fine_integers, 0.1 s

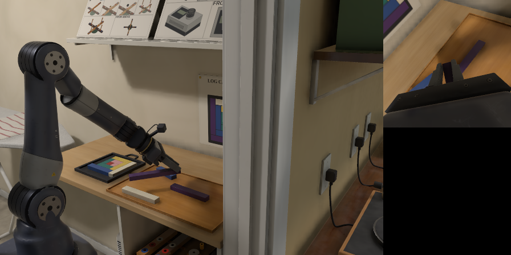R 500 -111 82, 56 -46 -69, -64 -77 0, 23. Base. Camera -360 -835 591, 76 57 -31, 60 -80 -3
49976,-11060,8176,25050,-9147,10758,2291,0,0,0

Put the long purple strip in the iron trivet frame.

49310,-8174,8179,26159,-7292,11160,1287,1,-6,-1
